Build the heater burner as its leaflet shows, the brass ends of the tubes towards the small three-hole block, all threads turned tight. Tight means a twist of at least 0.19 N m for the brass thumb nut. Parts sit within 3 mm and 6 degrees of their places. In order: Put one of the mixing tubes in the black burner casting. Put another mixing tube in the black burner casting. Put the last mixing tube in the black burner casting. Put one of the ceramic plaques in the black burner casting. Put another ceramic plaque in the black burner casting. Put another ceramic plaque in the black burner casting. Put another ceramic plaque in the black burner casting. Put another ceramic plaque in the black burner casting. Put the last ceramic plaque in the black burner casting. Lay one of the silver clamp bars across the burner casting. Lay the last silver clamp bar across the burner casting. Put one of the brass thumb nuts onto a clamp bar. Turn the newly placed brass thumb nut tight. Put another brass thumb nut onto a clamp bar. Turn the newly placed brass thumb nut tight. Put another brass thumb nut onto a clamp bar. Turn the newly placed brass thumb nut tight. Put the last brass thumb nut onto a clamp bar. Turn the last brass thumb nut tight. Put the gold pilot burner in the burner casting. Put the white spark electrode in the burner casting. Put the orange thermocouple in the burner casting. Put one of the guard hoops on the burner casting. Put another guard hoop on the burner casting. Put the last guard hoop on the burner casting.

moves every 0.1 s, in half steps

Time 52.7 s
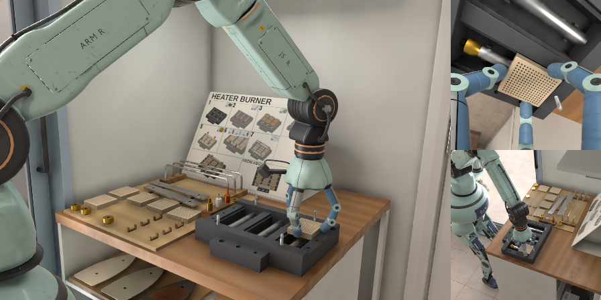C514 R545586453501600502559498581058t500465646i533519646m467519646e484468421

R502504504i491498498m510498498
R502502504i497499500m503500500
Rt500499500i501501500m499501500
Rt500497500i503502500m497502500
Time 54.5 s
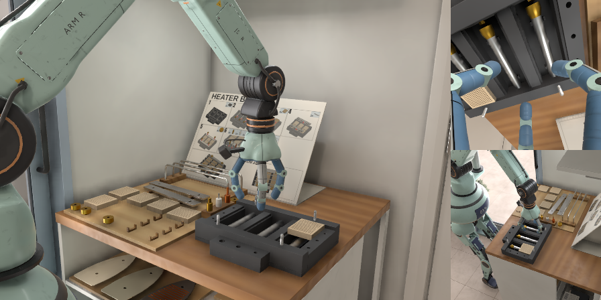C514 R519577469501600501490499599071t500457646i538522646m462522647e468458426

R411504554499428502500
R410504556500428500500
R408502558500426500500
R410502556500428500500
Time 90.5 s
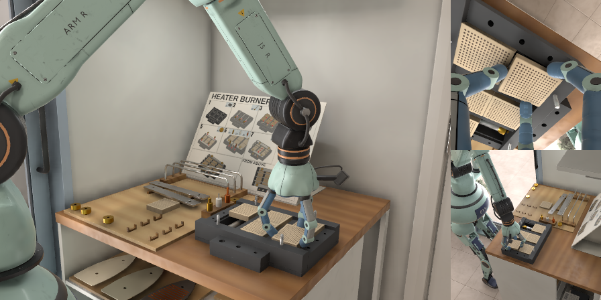C514 R536585441506600508440510421057t500466646i533519646m467519646e477459415

Rt500501500i496500500m503500500
Rt500499500i501501500m499501500
Rt500496500i503502500m497502500
Rt500495500i503502500m497502500
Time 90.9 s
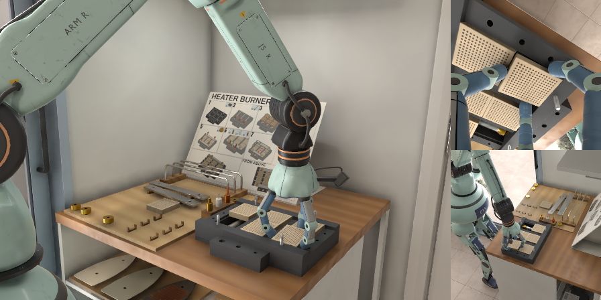C514 R536585441505600508440509421061t500465646i536520647m465520646e478459415

hold
Ri501500500m500501500
Rt500497501
Rt500497501
Rt500497501
Rt500497501i499500500
Rt500497501
hold
R499498502t500497501
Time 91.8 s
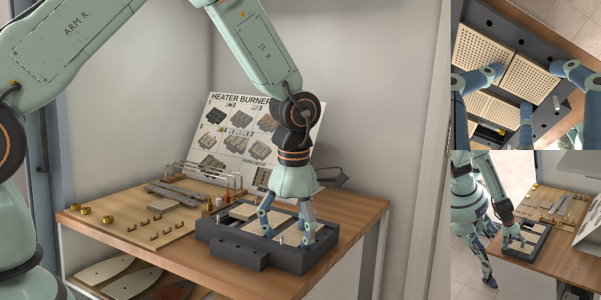C514 R536585441506600508439509421065t500461646i536520647m464521646e478459415

R496476502500498500500
R491450505498490499500t500497500i501501500m499500500
R475438516497470498500
R458444530496450499500
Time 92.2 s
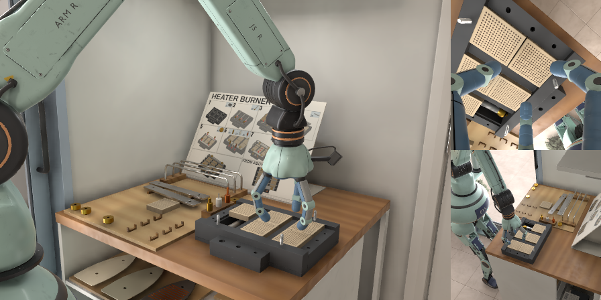C514 R532575444506600507453509412069t500457647i537521647m464521646e472454413

R448466540494438498500i501501500
R444490545494430498500
R441502548494426498500
R442506548497426498500
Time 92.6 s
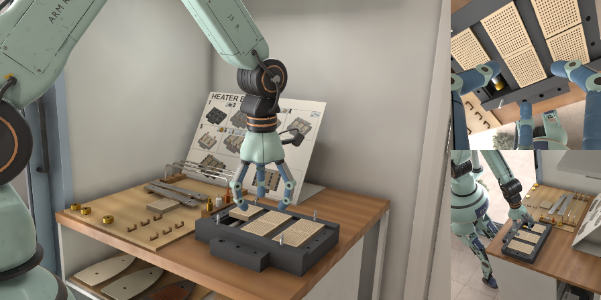C514 R520573454505600505504505400069t500457647i537521647m464521646e464450416

R440508547497426498500
R440508547496426499500
R440508547496426499500
R442508548496428499500
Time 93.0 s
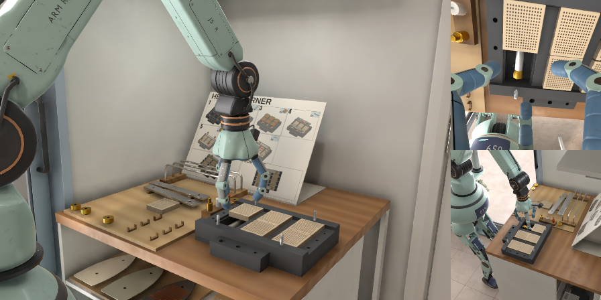C514 R507574464504600504557501418069t500457647i537521647m464521646e459450421

R442508548497426498500
R443508546498426499500
R440506547497426500500
R440508547497426500500
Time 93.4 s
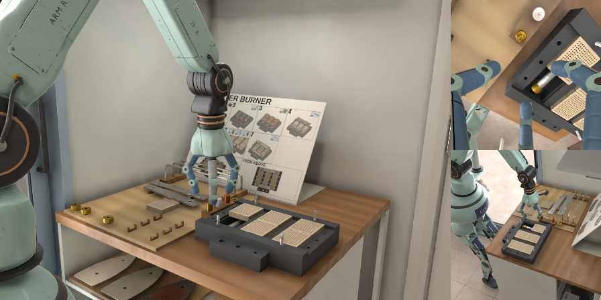C514 R494576475503600503592498461069t500457647i537521647m464521646e455450426

R442508548497428500500
R440508550497426500500
R442506548497426500500
R440508547497426500500
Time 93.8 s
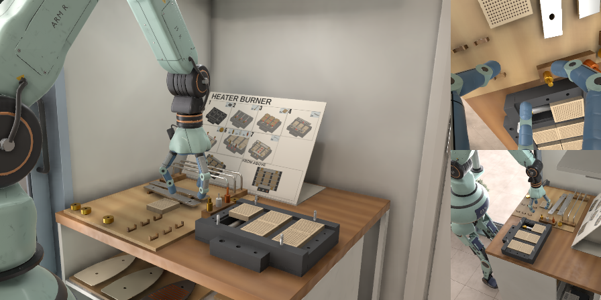C514 R481578485502600501599498516069t500457647i537521647m464521646e451452431

R440508547499426502500
R443508546499428502500
R444512545499428502500
R448518540499436502500
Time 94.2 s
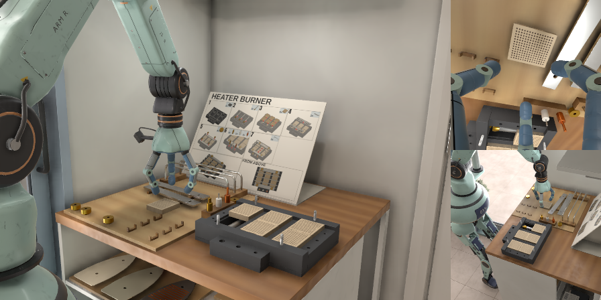C514 R469580495501600500576499565069t500457647i537521647m464521646e446455438

R460526532499452502500
R474530520500468500500
R488520508502484501500
hold
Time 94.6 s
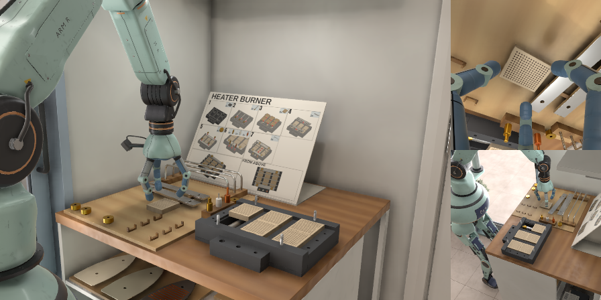C514 R464585499500600500561500579069t500457647i537521647m464521646e445458443

R500500500
R500500500500500500500
R500502500
R500516500
R500530500
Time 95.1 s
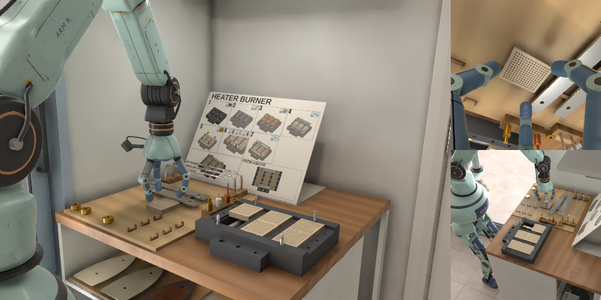C514 R464586499500600500561500580069t500457647i537521647m464521646e445459444

R500534500
R502530501
R500520500
hold
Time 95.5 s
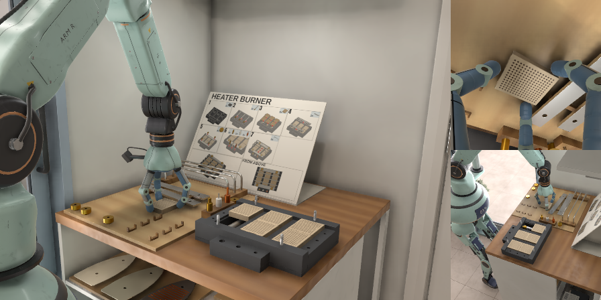C514 R464593499500600500561500579069t500457647i537521647m464521646e446462447

hold
Rt500505500i496498500m504498500
hold
Rt500505500i496498500m504498500
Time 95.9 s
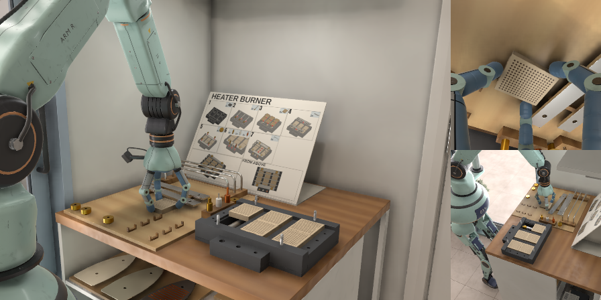C514 R464592499500600500561500579063t500461647i534520647m465520647e446462447

Rt500501500i496498500m500500501
Rt500503499i496498499m504498499
Rt500507498i491495498m509495498
Rt500510498i489494497m513493497
Ri489494497m512493497
Rt500507498
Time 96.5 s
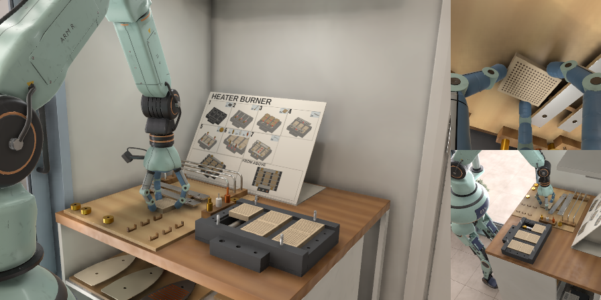C514 R464593499500600500561500579057t500466646i534518646m467518646e446462447

Rt500504499i488496497
Rm512496497
R500494500
R504472498500506500500i488497497
R508450493500516500500m512497497
